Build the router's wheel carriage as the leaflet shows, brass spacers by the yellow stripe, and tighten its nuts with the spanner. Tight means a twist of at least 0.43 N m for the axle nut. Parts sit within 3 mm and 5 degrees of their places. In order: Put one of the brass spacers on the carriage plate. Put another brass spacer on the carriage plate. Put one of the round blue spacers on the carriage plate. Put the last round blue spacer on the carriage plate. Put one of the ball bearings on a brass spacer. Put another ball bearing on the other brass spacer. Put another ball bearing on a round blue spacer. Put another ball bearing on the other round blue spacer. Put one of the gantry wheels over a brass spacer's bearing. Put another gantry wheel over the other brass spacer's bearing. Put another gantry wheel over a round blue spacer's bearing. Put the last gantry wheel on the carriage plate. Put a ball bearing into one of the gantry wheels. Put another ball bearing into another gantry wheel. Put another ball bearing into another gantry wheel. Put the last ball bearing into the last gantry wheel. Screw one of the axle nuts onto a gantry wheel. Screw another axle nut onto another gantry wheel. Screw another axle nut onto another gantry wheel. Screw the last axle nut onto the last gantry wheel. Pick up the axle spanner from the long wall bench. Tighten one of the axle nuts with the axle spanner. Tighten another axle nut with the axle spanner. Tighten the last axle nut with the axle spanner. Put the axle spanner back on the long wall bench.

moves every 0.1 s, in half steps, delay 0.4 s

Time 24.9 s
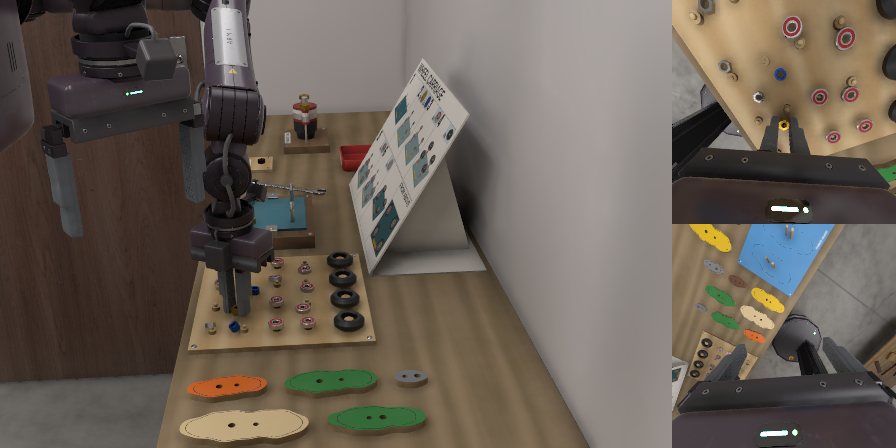C523 R452567415500600500423500436110e395486368 L460640501500600500589500455014e454533564

L495472603e444478592
L496490613500502500500e434488591
L496500617
L496500615
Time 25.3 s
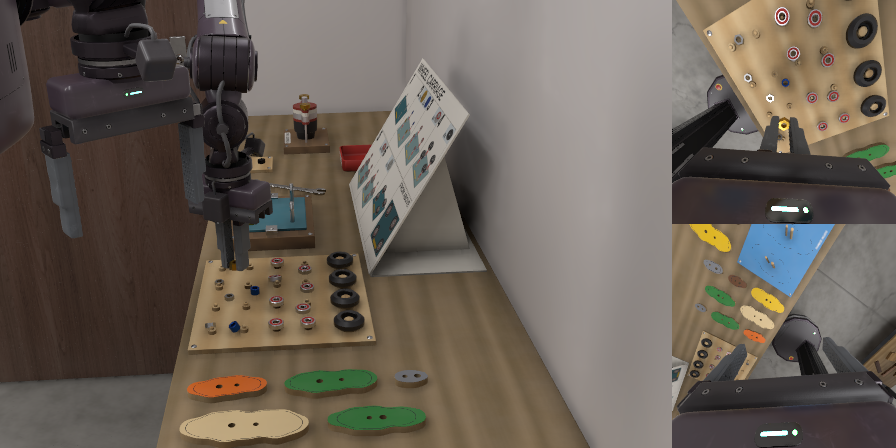C523 R452567415500600500423500436110e395486368 L460624508501600500590500455014e450524574

L496498615
L496498615
L496500615
L496500615
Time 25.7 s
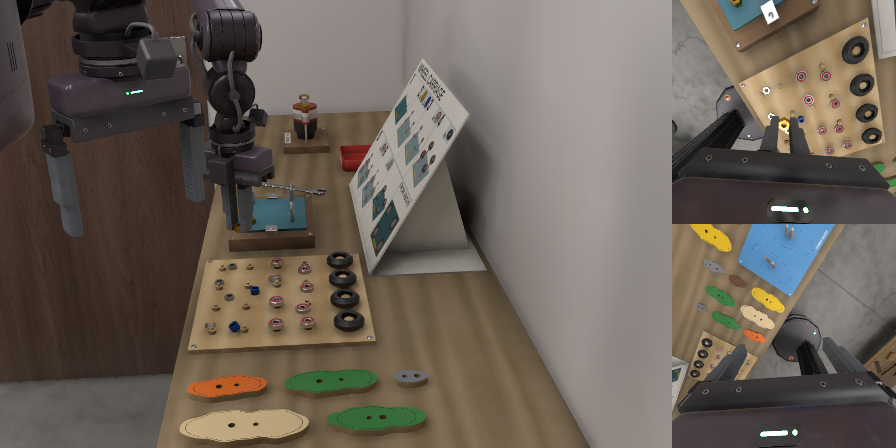C523 R452567416500600500423500436110e395486368 L459621532500600500589500455014e435521594

L494500615
L496498611
L495500607
L497504598
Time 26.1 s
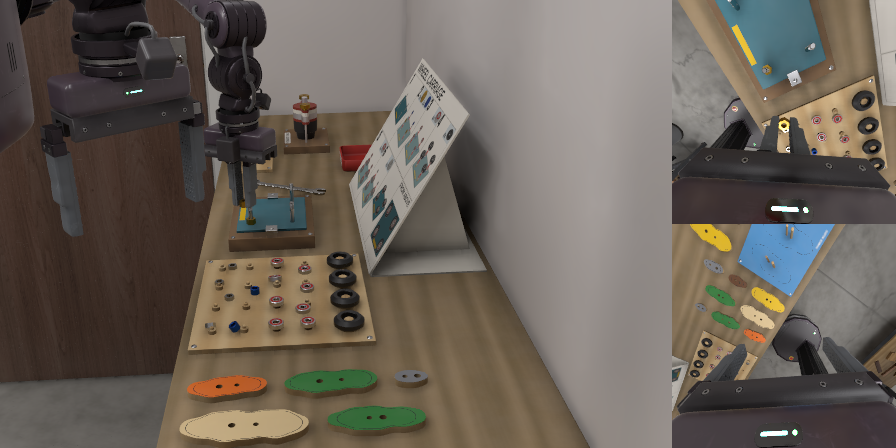C523 R452567416500600500423500436110e395486368 L459620557500600500589500455014e414523609

L496508582
L496512562
L498516534
L499516512
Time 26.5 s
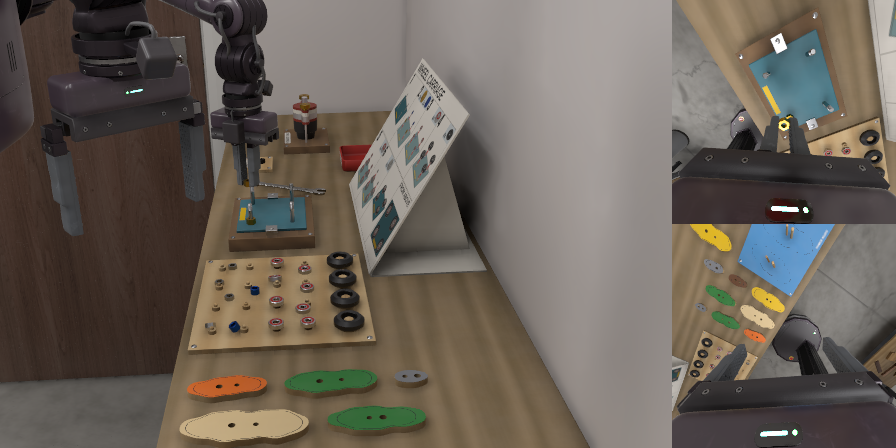C523 R452567416500600500423500436110e395486369 L458621582500600500589500455014e397527615

L498508502
hold
hold
hold
